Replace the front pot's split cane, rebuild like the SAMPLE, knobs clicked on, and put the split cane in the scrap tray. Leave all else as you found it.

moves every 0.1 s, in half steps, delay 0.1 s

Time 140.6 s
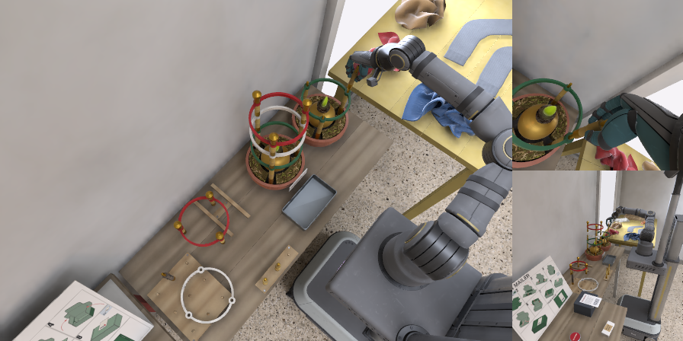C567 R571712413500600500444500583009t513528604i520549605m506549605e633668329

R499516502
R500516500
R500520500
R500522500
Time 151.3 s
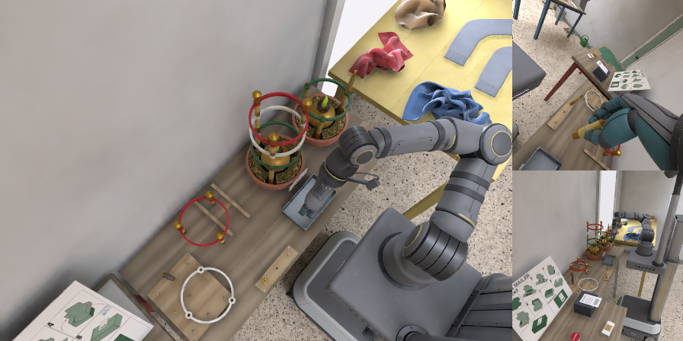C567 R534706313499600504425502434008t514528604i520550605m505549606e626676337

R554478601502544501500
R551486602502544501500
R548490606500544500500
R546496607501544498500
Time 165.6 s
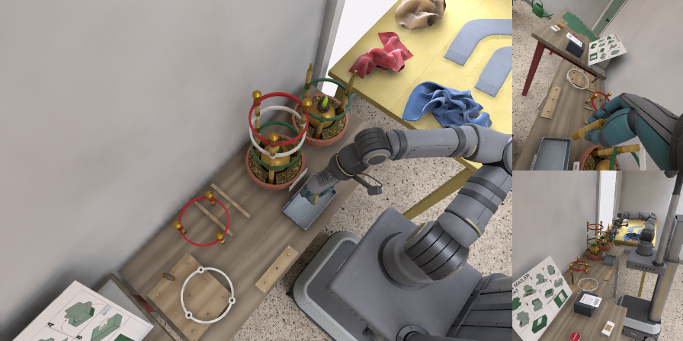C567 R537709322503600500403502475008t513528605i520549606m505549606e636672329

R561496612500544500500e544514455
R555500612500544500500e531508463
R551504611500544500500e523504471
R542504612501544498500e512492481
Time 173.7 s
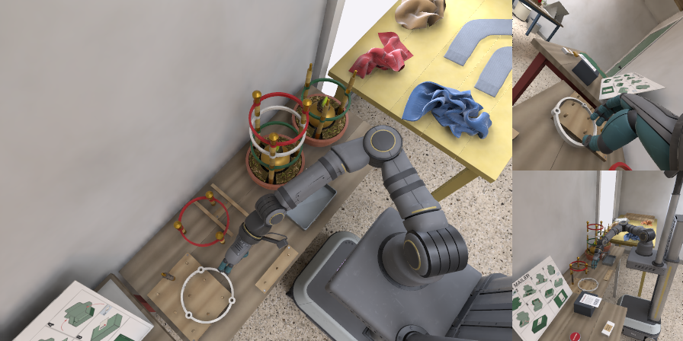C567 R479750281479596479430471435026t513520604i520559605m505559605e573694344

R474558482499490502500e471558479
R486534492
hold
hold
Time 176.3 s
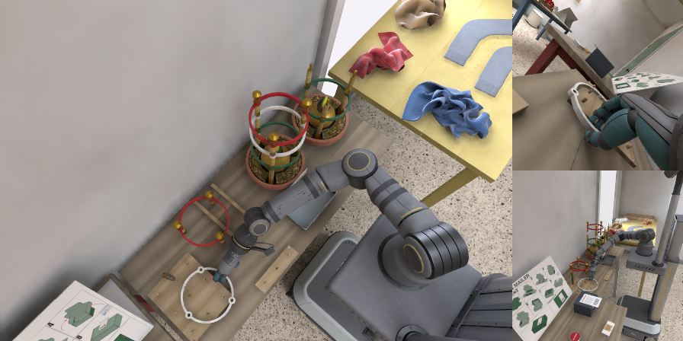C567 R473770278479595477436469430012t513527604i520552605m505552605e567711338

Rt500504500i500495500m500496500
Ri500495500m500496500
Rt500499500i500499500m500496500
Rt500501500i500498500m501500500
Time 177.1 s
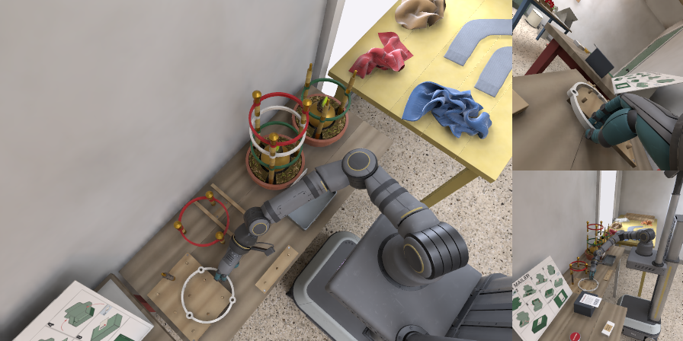C567 R473770278479595477436469430004t513530604i520547606m505548605e567711338

Rm500495498
Rm500495498
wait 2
R499484502
R501466502
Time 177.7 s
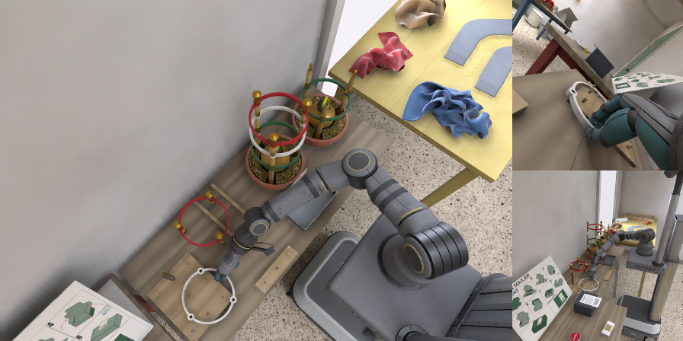C567 R473770278479595477436469430003t513531604i520546606m506548605e567711338

R507440510499504502500
R517422522500510500500e526444524
R525402534500516500500e543420531
R531388542500520500500e552406530
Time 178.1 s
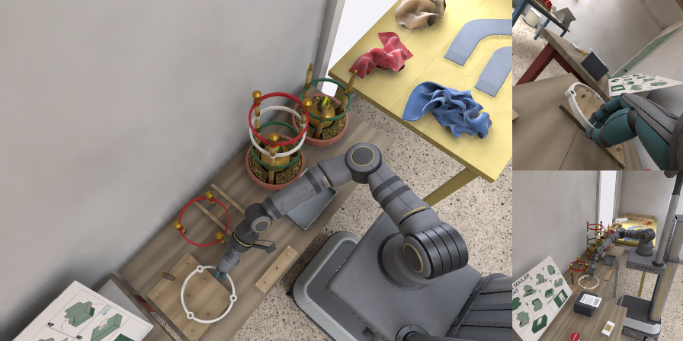C567 R474762279478595477434469431003t513531604i520546606m506548605e569705341

R537382546500522500500
R538380549498524499500
R539382551498526499500
R541384552498526499500
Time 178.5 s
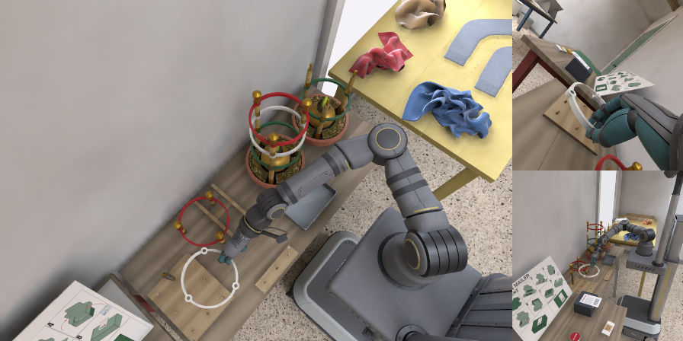C567 R480742287475595481426469441003t513531604i520546606m506548605e579687345

R543386554500526500500e584422491
R545386555500528500500e586434485
R544388557500528500500
R545388559500530500500
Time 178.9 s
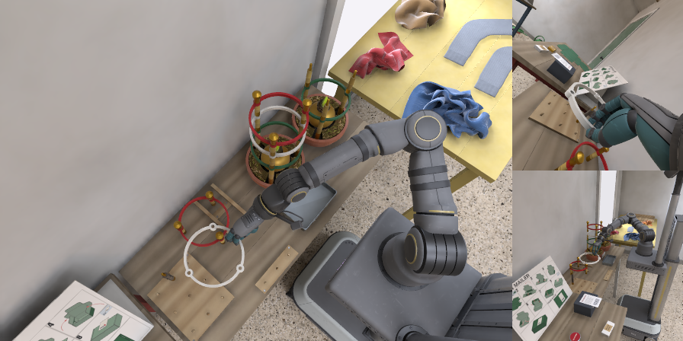C567 R487722297473595485417469454003t513531604i520546606m506548605e593672344

R547392561500530500500
R551394563498532499500
R552396565498532499500
R553398568500532500500
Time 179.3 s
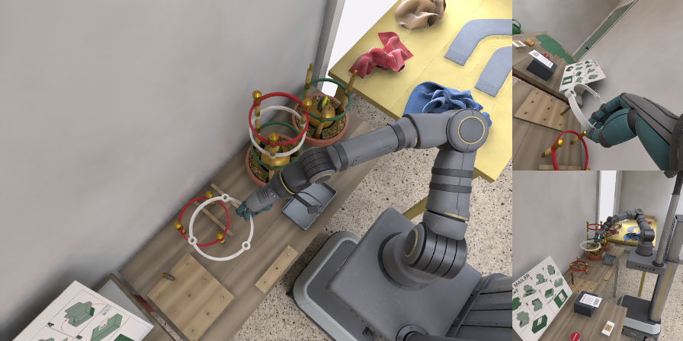C567 R495702308470595490410469470003t513531604i520546606m506548605e608664339

R555400570500532500500e566486465
R558404573500534500500e563490464
R561410576500536500500e556492464
R564416581500536500500
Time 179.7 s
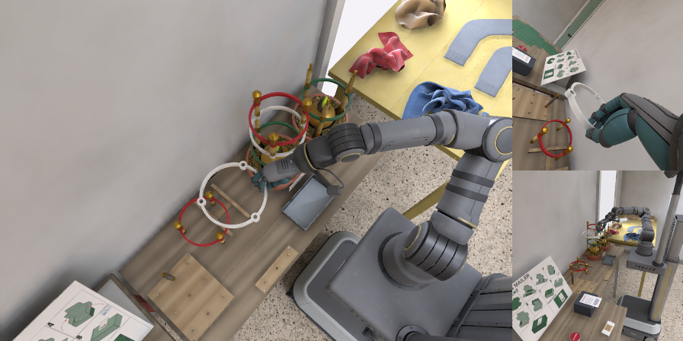C567 R505685320469595496406469489003t513531604i520546606m506548605e621660333

R567422584500536500500
R569428587498536499500
R572436590500536500500
R576444591501538498500
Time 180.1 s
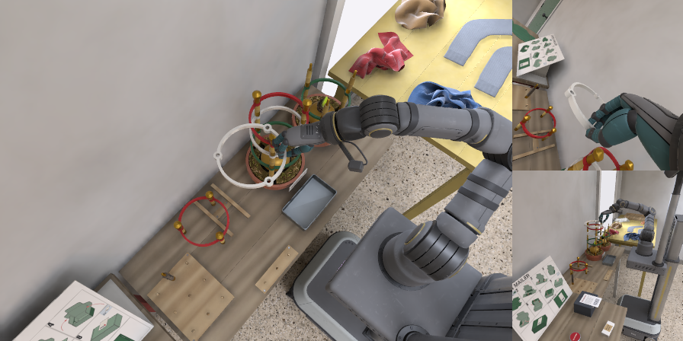C567 R516671334469595503406469510003t513531604i520546606m506548605e630659326

R579458594501538498500t502510497i498494497m499494497
R582468597501536498500
R584482599500534500500
R585494602500534500500
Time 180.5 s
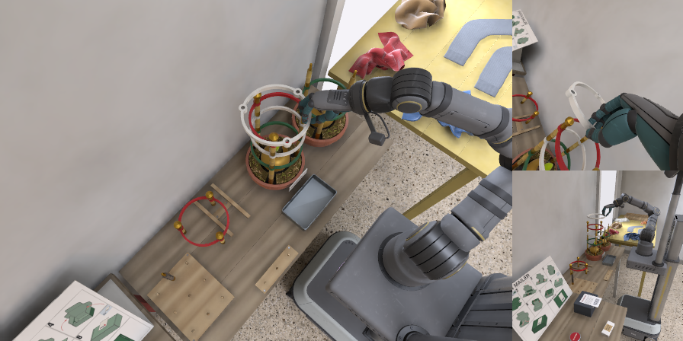C567 R530663350471595510410469530003t513531604i520546605m505547605e636658320

R583508601500534500500
R584520599500532500500e526518483
R582534597501530498500e525522484
R581546594501528498500e525524486
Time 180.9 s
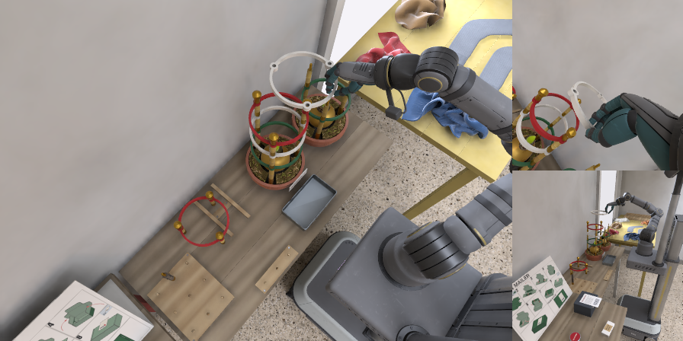C567 R544663368473595515418469548003t513531604i520546605m505547605e641660316

R576562589501526498500e523524486
R570576581500524500500e524528488
R560590572500520500500e524532490
R551600561502518501500e521532492
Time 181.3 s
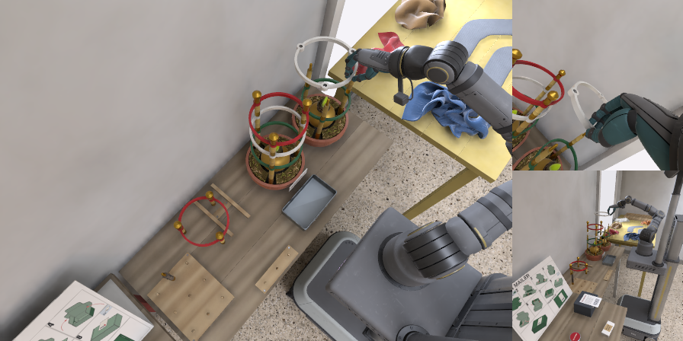C567 R558673384476595519426469560003t513531604i520546605m505547605e645665314

R539606547502514499500e519532491
R527602531
R514586517500504500500
R506568508500502500500
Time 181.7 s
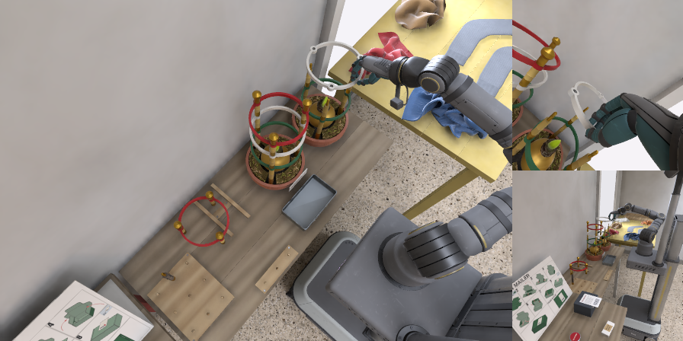C567 R566691394478595522432469567003t513531604i520546605m505547605e649671313

R501542504
R499520502
hold
hold
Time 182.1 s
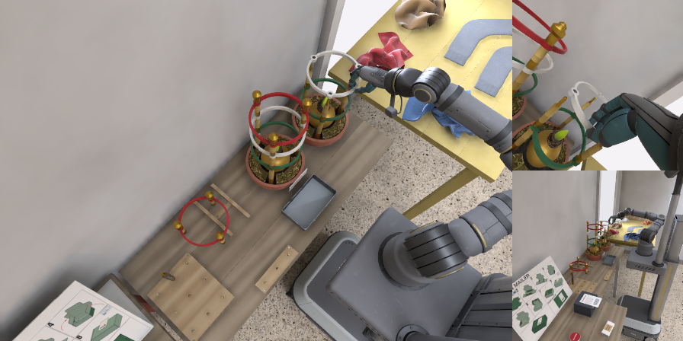C567 R567700395478595522433469567003t513531604i520546605m505547605e650673312

hold
R498504499499496498500
R496508499499494496500
R496510499499494496500
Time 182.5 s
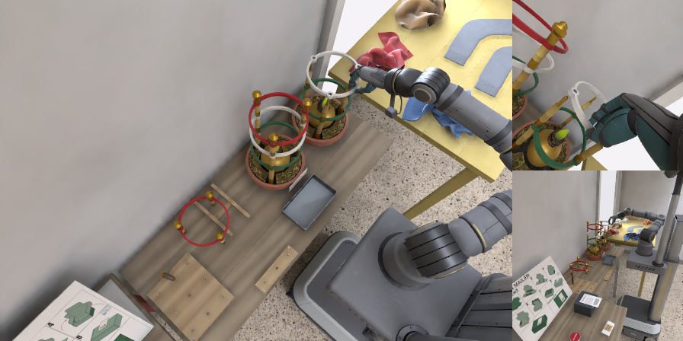C567 R567701395478595521432470566003t513531604i520546605m505547605e650673312

hold
hold
hold
hold
hold
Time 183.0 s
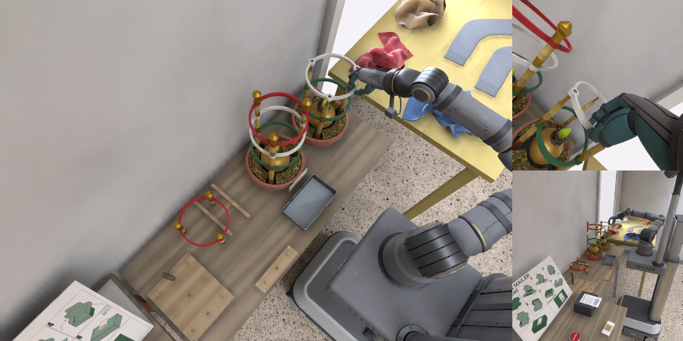C567 R567702394479596521430471565003t513531604i520546605m505547605e650674313

Rt500510497i499495498m500496498
R498500501
hold
hold
hold
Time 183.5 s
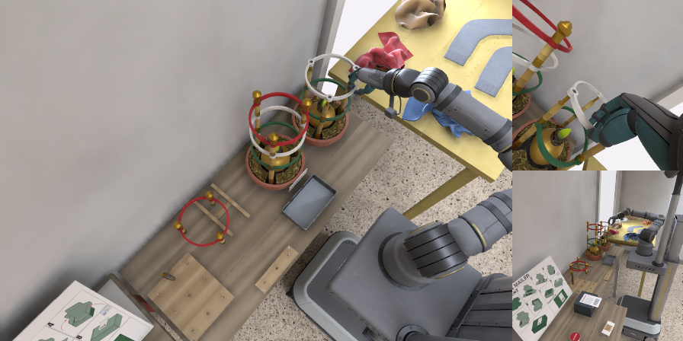C567 R567702394479596521430471565003t513531604i519547605m505547605e650674313

R498500501
R498506501
R498512501
R498518499
R498522499
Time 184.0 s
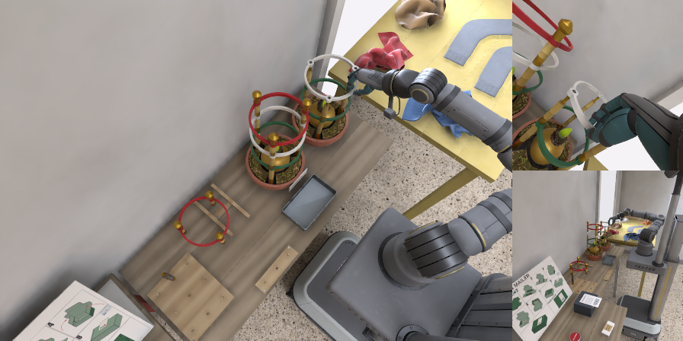C567 R566703395479596521430471565003t513531604i519547605m505547605e650674313

R500524500
R499524502
R499524502500502500500
R498522501
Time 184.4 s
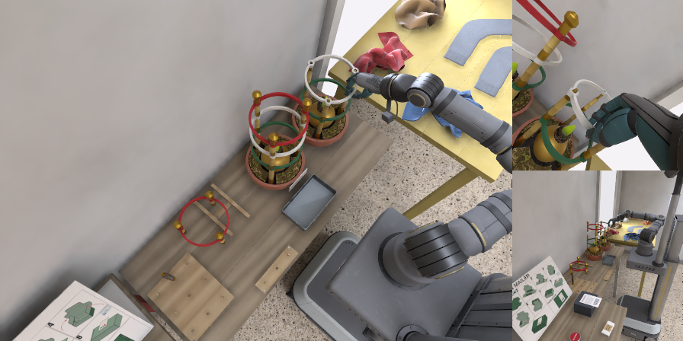C567 R566707395479596521430471565003t512531604i519546605m505547605e650675313

R498516499
hold
hold
hold
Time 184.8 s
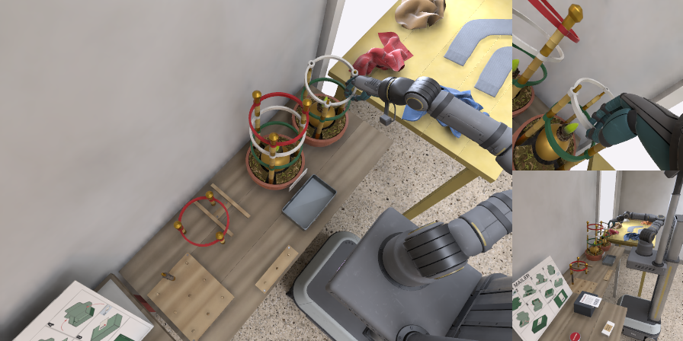C567 R566710394479596521431470566003t512531604i519546605m505547604e650675313

R499492502e501506502
R499484502
R498476501
R498474501
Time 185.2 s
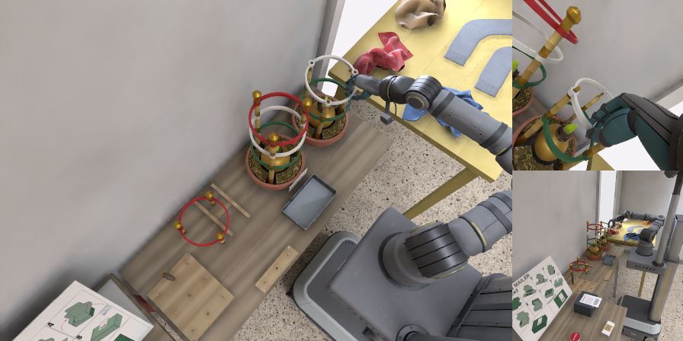C567 R566708395479596521431471566003t512531604i519546605m505547604e650675313

R498474499
R500474500
R500476500t502510496i500496499
R499476502
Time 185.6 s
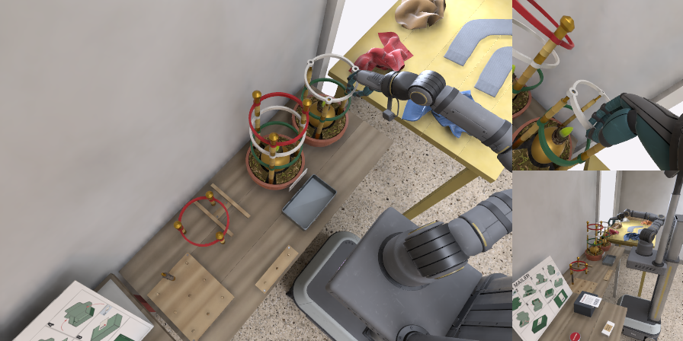C567 R566704394480596521431471566003t512531604i519546605m505547605e650674313

R498484501
hold
hold
hold
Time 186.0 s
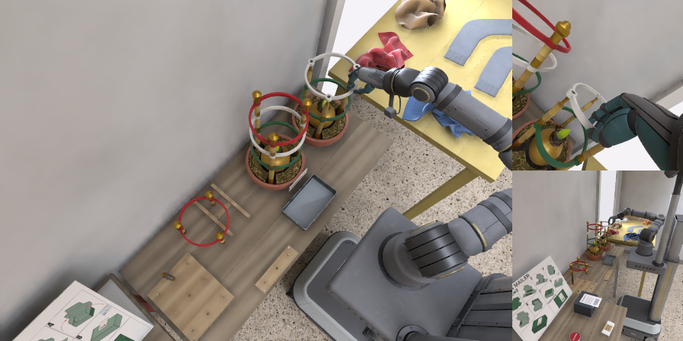C567 R566701395480596521431471566003t513532604i521547606m505548605e650673313

hold
hold
R498496499
R500494500i498494498m500495498
R501498502500498506500
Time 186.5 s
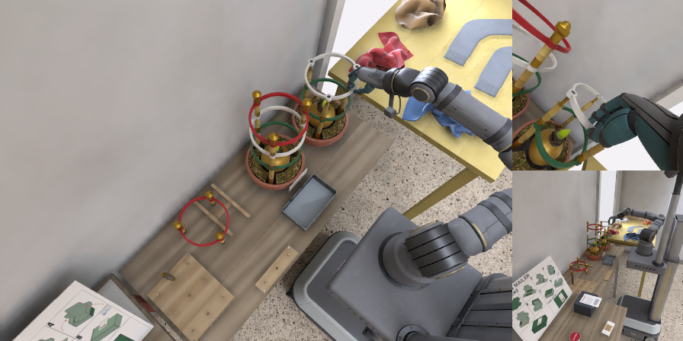C567 R566701395479596521431471566003t513532604i521547606m505548605e650673313

R503508503499498510500
R501514502499498510500
R500518500
R500520500
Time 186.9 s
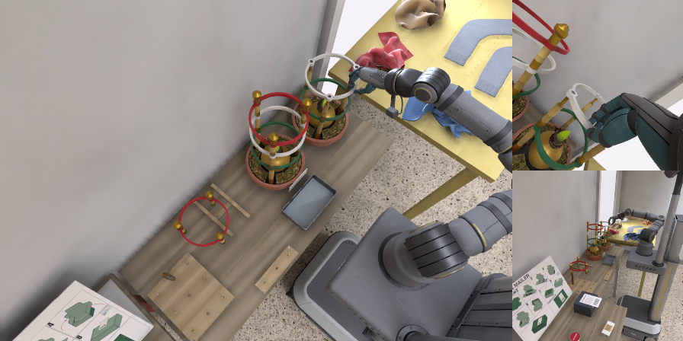C567 R567702395475595520431468565003t513532604i520547606m505548605e651676313

R500522500
R499524502
R498524501
R498526499e501512502
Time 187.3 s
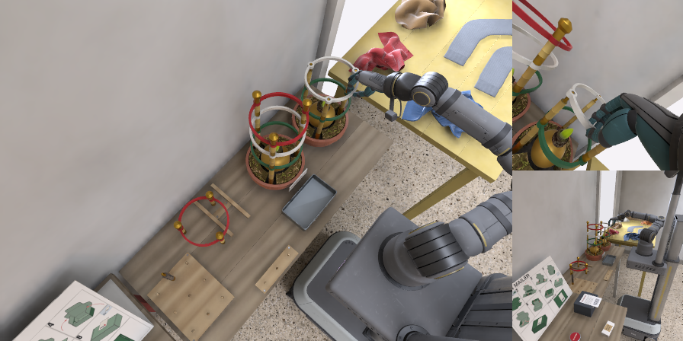C567 R567706395474594520432467565003t513532604i520547606m505548605e651677313

R498522499
R498516499t501509498m499494497
hold
hold
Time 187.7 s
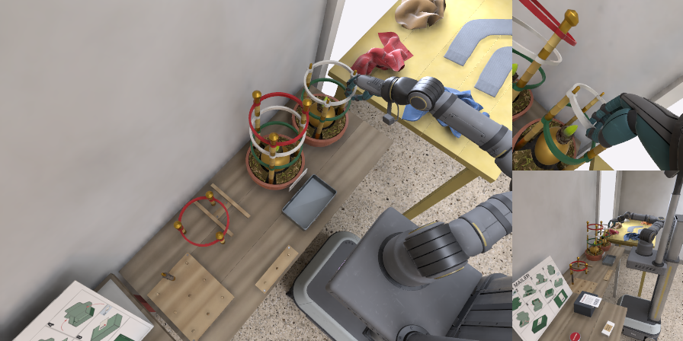C567 R567710395474594520431467565003t513532604i520547606m505548605e652679313

hold
R499498502t501507497i500496498m500496498
Rt500502499i500499499m500499499
Rt500499500i500501500m500501500
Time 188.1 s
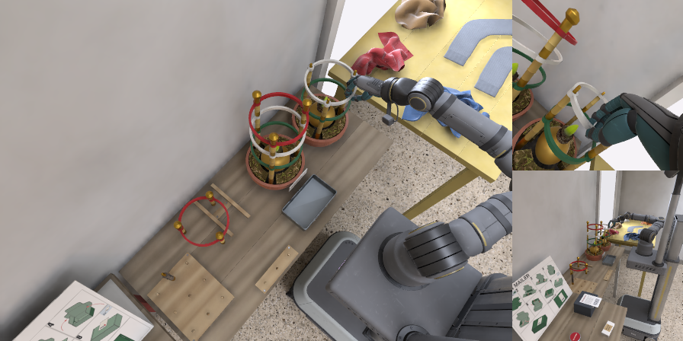C567 R567710395474594520432467565003t513531605i520547606m505547605e652679313

Rt500499500i499501500m500501500
R498498499t500498500i499502500m500502500
R498496499t500499500i499500500m500500499
R498484501t500497500i500503500m500503500
